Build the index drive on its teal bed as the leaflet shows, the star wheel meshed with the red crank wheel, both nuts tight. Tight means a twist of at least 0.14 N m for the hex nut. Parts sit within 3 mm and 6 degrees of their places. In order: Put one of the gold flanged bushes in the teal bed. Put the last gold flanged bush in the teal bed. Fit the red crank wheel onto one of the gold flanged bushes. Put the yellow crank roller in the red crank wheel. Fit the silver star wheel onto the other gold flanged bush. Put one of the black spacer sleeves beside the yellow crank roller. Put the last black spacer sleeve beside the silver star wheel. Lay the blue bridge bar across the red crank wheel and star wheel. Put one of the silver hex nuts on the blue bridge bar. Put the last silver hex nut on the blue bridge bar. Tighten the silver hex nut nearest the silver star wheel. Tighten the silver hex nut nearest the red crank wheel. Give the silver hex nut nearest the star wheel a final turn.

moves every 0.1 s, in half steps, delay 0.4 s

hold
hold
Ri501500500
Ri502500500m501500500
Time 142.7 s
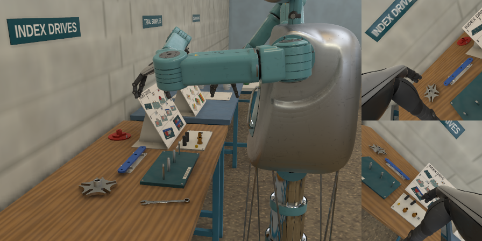C517 R550595655500600500404500527096t515488623i524605624m506606625e618491647 L474573560500600500596500474096t515512623i521394624m504394625e495539482

Rm502500500
Rm502500500
hold
Ri501500500
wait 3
Re512510502
Re522518506
Re523520504
Re523520504
Re525522505
Rt500501500i500496501m500498500e525526505
R494512503500498500500t500507501i500490501m500493500 L499500486
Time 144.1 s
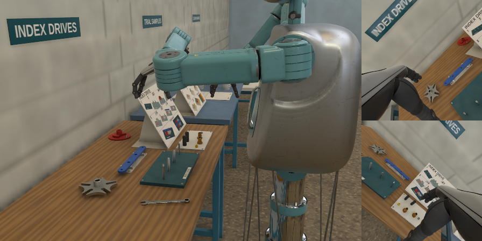C517 R550595655500600500404500527096t515488623i524605624m506606625e621493648 L474573560500600500596500473096t515512623i521394624m504394625e495539482

R484524507500496500500t500512501i500486501m500488500 L497498469500498500500
R468548512500490500500t500515501i500488500m500488500 L496494438500496500500
R453570517500486500500t500513500i500489500m500488500 L492490408500494500500
R444588521500484500500t500512500i500489500m500488500 L491488389500492500500
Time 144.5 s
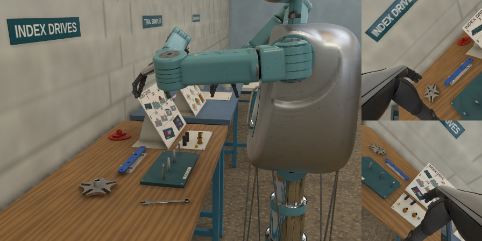C517 R550595655500600500404500527096t515488623i524604625m506606625e626498649 L474573560500600500596500473096t515512623i521394624m504394625e495539482

R438594524502482501500t500513500i500489500m500488500e459620539 L492488380498492499500e508494392
R437596526502482501500t500511500i500491500m500488500e482650524 L491488378498492499500e518492388
R442592529502484501500t500504500m500495500 L491486382498492499500e526494393
R446588527502484501500t500503500i500497500m500495500 L493488383498492499500e535494393
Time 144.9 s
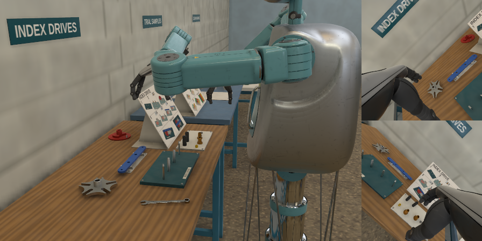C517 R543605657500600499402500520072t515504624i524588626m506592625e621509655 L473572548499600500597501476096t515512623i521394624m504394625e494540470

R443584523502482501500t500499500m500499500 L492486380500490500500
R450572515502484501500t500507499i500495499m500495499 L490488379501490498500
R465548510502490501500t500502500i500499500m500499500 L490488384499492497500
R483524506502494501500t500506499i500498499m500497499 L495490407498494499500
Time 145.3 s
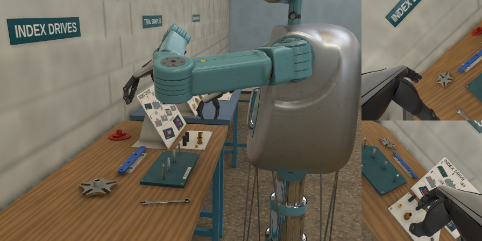C517 R530626663500600500400500507046t515516624i524577626m506578625e616540660 L472569522499600500598501482096t515512623i521394624m504394625e498539446

R494508503t500499500i500502500m500501500 L498492439
L497496469498498499500
L497500489
hold
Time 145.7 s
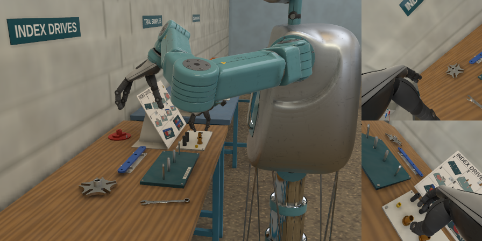C517 R520641666500600500400500497039t515520624i524573625m506575625e609565655 L470566496500600501599500488096t515512623i521394624m504394625e510538424

L500500500
hold
hold
hold
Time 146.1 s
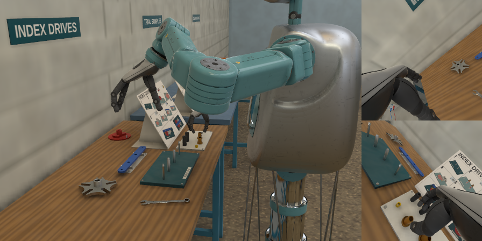C517 R520642667500600500400500496041t515519624i524575625m506575625e608566654 L470565488500600500600500490096t515512623i521394624m504394625e515537417

R500512500t500503500i500497500m500497500
R501524498t500504500i500496500m500496500
R501540498t500504500i500496500m500496500
R501548498500502500500t500503500i500496500m500496500
R501542498t500503500i500496500m500496500
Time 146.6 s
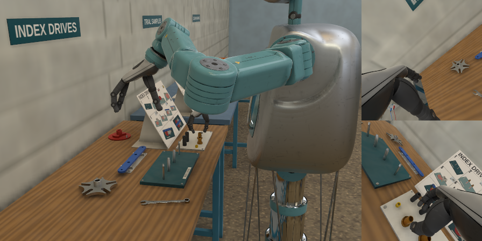C517 R520642667500600500400500496041t515519624i524575625m506575625e608566654 L470565488500600500600500490096t515512623i521394624m504394625e515537418

R500526500t500503500i500496500m500496500
R502512501t500503500i500496500m500496500
R500504500t500503500i500496500m500496500
Rt500503500i500496500m500496500
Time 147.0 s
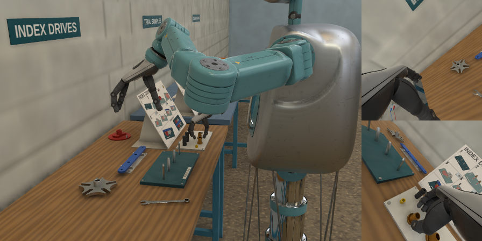C517 R520651666500600500400500496032t515523624i524570625m506570625e606571652 L470565488500600500600500490096t515512623i521394624m504394625e515537418

Rt500503500i500496500m500496500
Rt500503500i500496500m500496500
Rt500504500i500496500m500496500
Ri500496500m500496500
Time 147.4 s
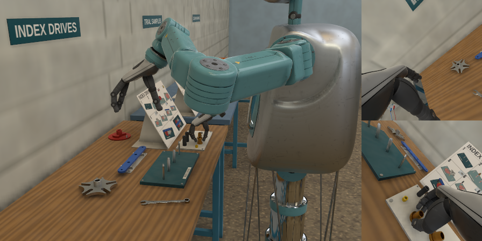C517 R520653666500600500400500496023t516527624i524565625m506565625e605573650 L470565488500600500600500490096t515512623i521394624m504394625e515537418

Rt499504500i500496500m500496500
Rt499499500i500495500m500496500
Rt500501500i500499500m501500500
Rt501506498i499499499m500499499
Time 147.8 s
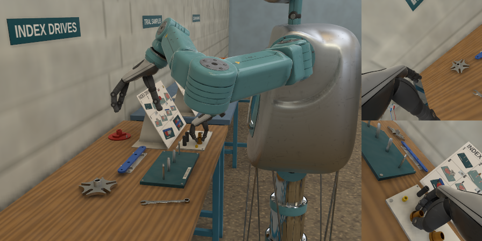C517 R520653666500600500400500496015t516530624i524560625m506560625e605573650 L470565488500600500600500490096t515512623i521394624m504394625e515537418

Rt501511497i499498498m500498498
R500498500t501511497i499497498m500496498
R500490500i499495499m500495498
R500478500i499495499
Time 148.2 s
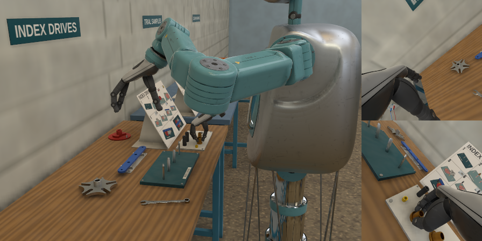C517 R520653666500600500400500496013t515530625i524557626m506559625e605573650 L470565488500600500600500490096t515512623i521394624m504394625e515537418

R498464495
R495454485
R482454455
R467458424
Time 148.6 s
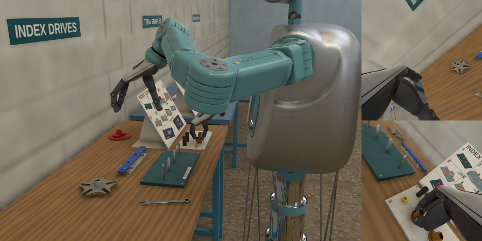C517 R520652666500600500400500496011t516533624i524558625m506559625e605573651 L470565488500600500600500490096t515512623i521394624m504394625e515537418

R457466402
R451472392498500499500
R449474388
R450476386
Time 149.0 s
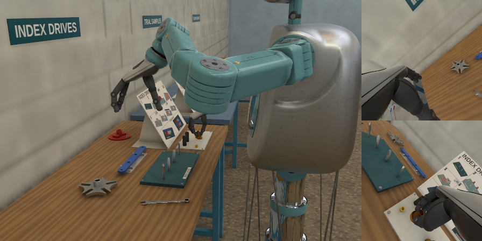C517 R517643660500600500400500496010t516533624i524558625m506559625e607568653 L470565488500600500600500490096t515512623i521394624m504394625e515537418

R450478386
R450478386
R450478386
R450478386
